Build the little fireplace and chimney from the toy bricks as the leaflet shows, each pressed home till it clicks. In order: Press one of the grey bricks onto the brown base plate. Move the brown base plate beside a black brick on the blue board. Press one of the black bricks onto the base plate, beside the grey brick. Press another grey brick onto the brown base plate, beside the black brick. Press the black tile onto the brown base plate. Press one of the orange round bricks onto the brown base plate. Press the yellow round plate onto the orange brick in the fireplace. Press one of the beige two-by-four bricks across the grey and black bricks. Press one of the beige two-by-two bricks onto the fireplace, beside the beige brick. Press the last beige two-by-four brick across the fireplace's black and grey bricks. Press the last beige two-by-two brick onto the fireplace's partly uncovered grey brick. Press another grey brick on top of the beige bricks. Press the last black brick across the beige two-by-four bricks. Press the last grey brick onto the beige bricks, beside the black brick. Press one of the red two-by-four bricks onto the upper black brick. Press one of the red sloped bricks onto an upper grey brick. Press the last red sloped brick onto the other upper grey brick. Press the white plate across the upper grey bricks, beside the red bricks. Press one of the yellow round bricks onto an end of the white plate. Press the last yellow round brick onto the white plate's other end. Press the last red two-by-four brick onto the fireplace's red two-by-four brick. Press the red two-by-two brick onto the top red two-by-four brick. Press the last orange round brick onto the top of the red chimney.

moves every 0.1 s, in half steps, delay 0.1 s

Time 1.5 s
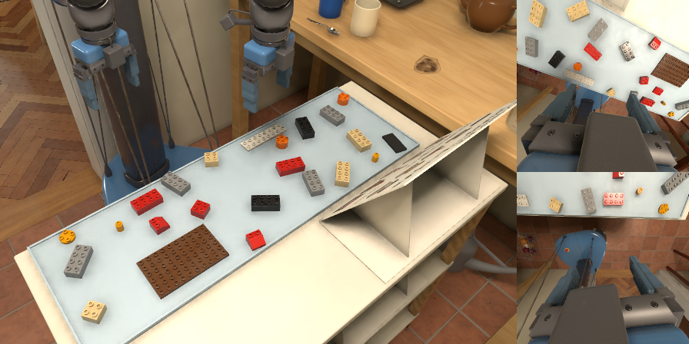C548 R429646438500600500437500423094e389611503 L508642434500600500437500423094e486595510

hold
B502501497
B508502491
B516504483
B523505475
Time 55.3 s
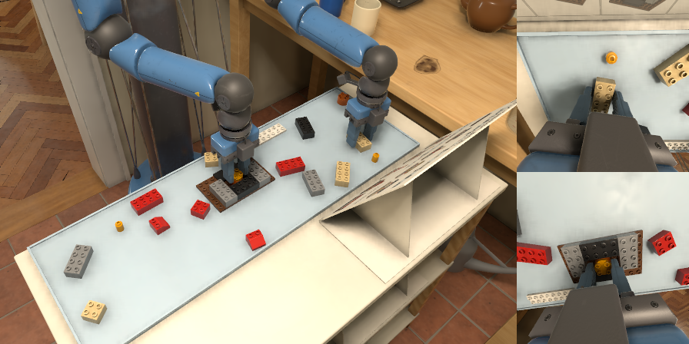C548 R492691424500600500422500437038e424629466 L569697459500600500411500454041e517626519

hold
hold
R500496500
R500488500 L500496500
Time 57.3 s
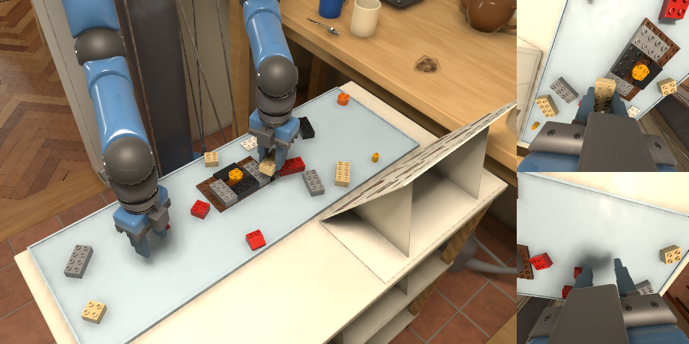C548 R451685370500600501454501411042e425625445 L509682423501600501416500554030e503622503

R432502405498480501500 L427514453498536501500
R441508416498482501500 L450514468499524503500
R451516432498486501500 L470512481499516503500
R466520453498490501500 L489506493
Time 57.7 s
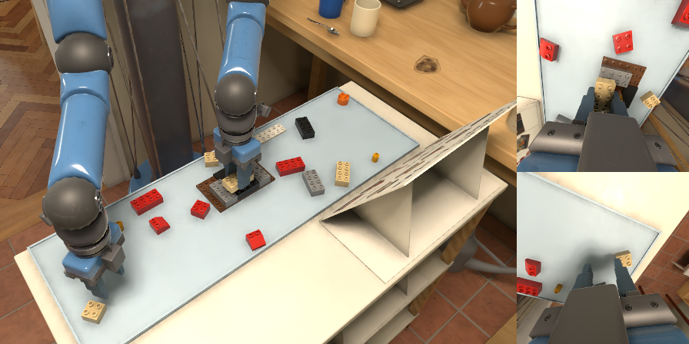C548 R435687350500600501468501405042e423619428 L492685413500600500435500576030e497617492

R480518472498494501500 L497500499
R492508486 L501500502500500500500
hold
hold
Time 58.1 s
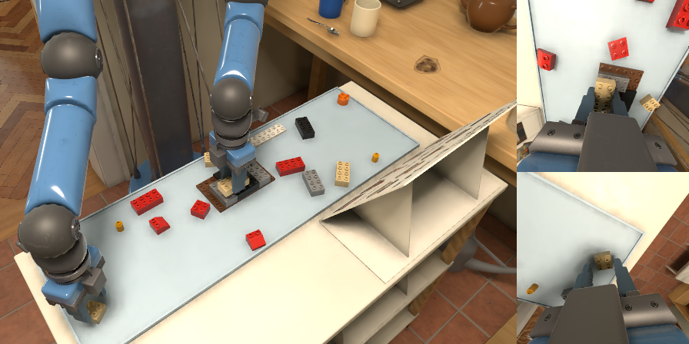C548 R430690343500600501473501404042e421614420 L491686412500600500437500578030e497616491

hold
hold
L498508501
L498518501
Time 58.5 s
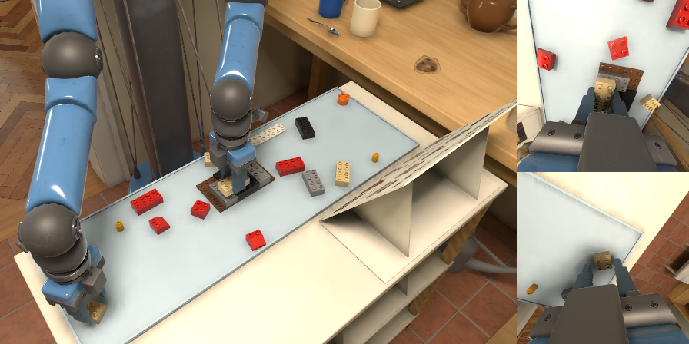C548 R430690343500600500473500404042e422614420 L491686412500600500437500578030e497616491

L499516498
L499508498
L500504500
L499504503
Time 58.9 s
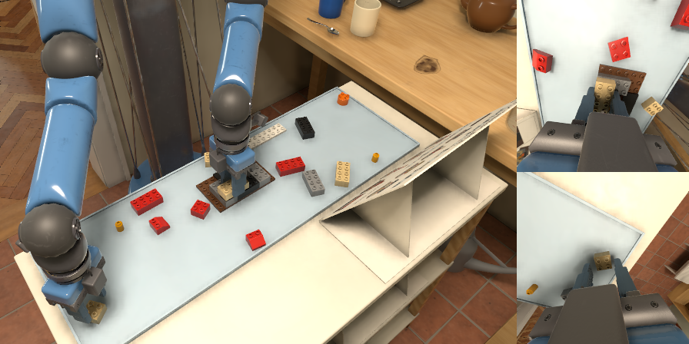C548 R430690343500600500473500404042e422614420 L490689412500600500437499578030e497616490

L499508503
L499514503
L500520500
L500528500
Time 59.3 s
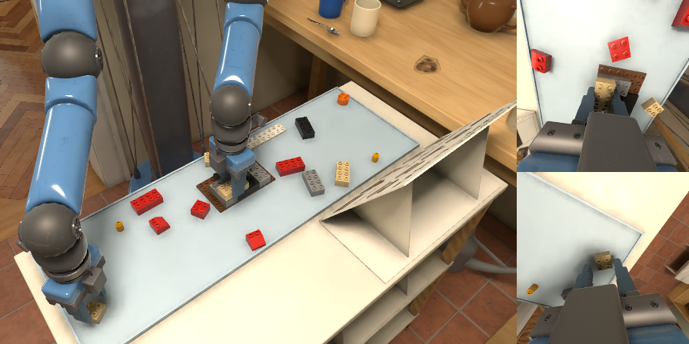C548 R430690343500600500473500404042e422614420 L490689412500600500437500578030e497616490

L501528502
hold
hold
R502514496500498500500
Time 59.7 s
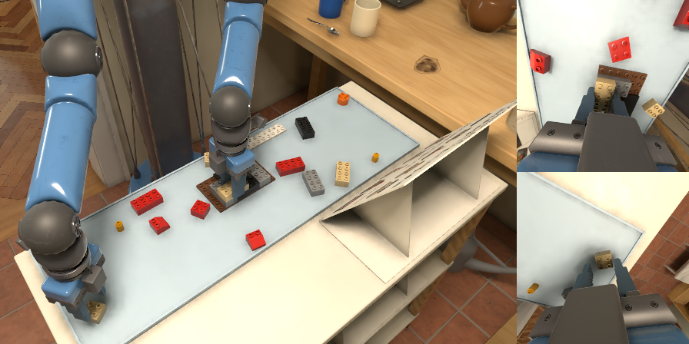C548 R430690343500600500473500404042e422614420 L490690412500600500437500578030e497615489

R501524497
R501528497
R500526496 L499522503
R502518496 L499512503
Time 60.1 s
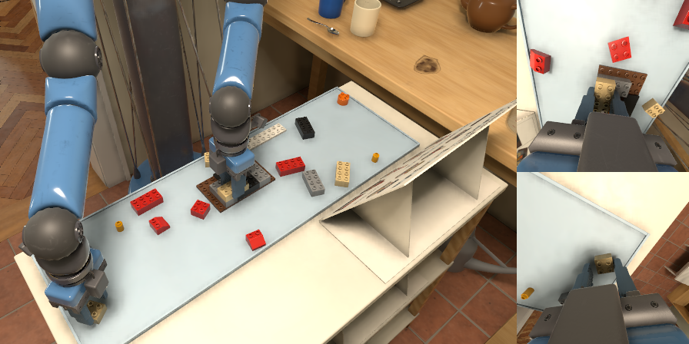C548 R430694343500600500474500404042e422613419 L490690412500600500437500578030e497615490

R502510496500500500460 L498502501500500500510
R501504497500500500460 L498500501
R500498500500500500460
hold
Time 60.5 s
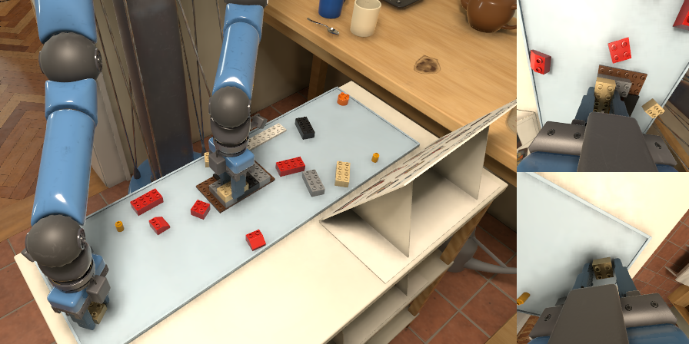C548 R430697343500600500474500404042e422613419 L490690412500600500437500578030e496616490

hold
R498500501500500500469
R500498500 L500496500
R500488500 L500488500
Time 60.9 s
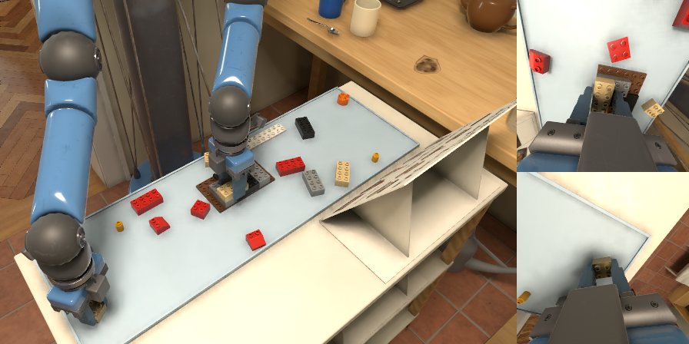C548 R430696343500600500474500404030e422613419 L490690412500600500437500578040e496616491

R502476503 L501478502
R510452517500504500500 L501470502
R524434535500508500500 L501468502
R538436559500514500500 L512478504500496500500
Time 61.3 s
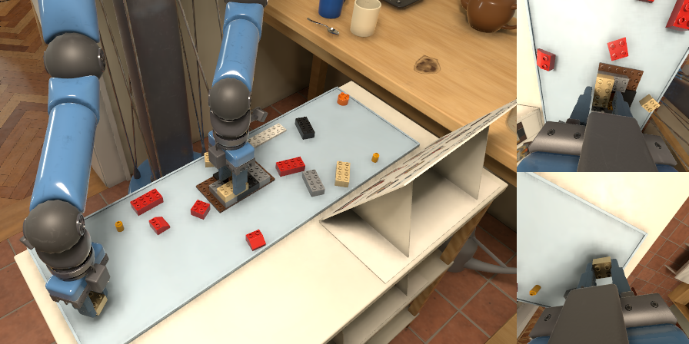C548 R432688345500600499472499404030e422615422 L490685412500600500437500578040e497617492

R554448580502518499500 L527492509500492500500
R567470597502522499500 L550500516500484500500
R576490608502526499500 L575500522500476500500
R578498612502528499500 L598500529500470500500
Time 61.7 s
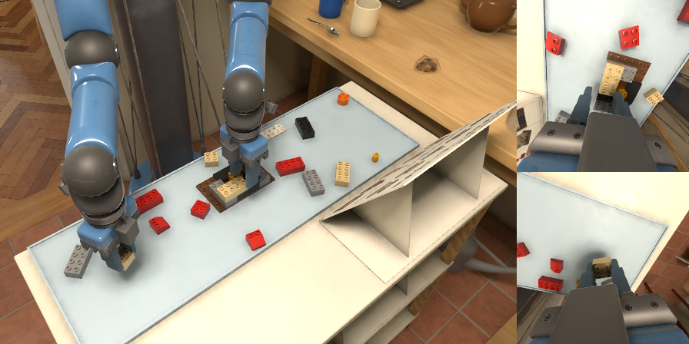C548 R445679363500600499458499409030e424623439 L499683415500600500430500572040e499618494

R578500612502528499500 L613500534500464500500
R576502613502528499500 L616502536500462500500
R576502613502528499500 L618500535500462500500
R576500613502526499500 L618502535502462499500
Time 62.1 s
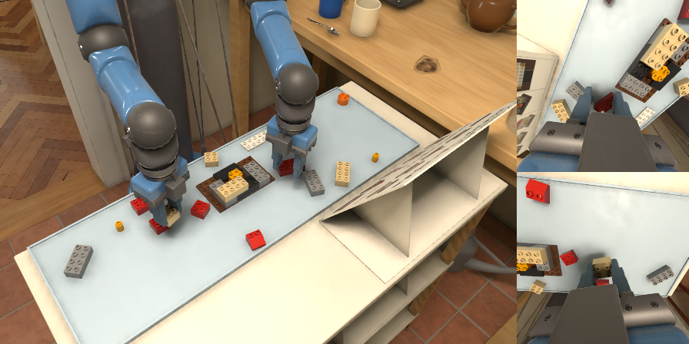C548 R462678388500600499439499421030e424628456 L524683422499600500413500550040e507621500

R574502609502526499500 L614506533502464499500
R566508596502524499500 L600520530499468498500
R555514579502520499500 L584532526499472498500
R539518556502514499500 L558530518502482499500
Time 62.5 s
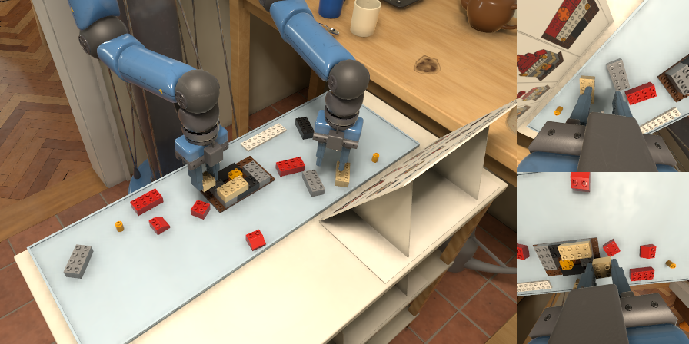C548 R478679410499600499426499433030e421629465 L548686429499600500403499525040e515620502

R523518533502508499500 L534520510502490499500
R509512515 L514510503
R503504505 L503502501499498498500
hold
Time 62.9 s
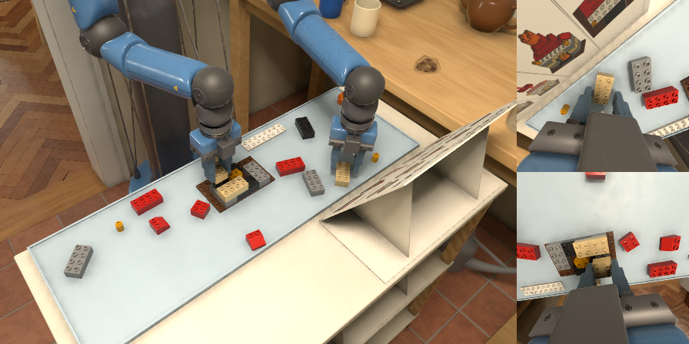C548 R483682416500600500422500437030e421629467 L555690430499600501402499518040e519619501

L498500501
hold
hold
hold
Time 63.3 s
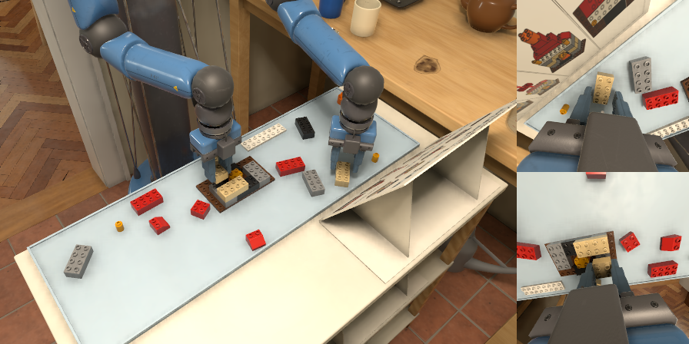C548 R483682416500600500422500437030e421629467 L555690430500600500402500518040e519619501

R500508500
R500516500
R498516501
R500512500
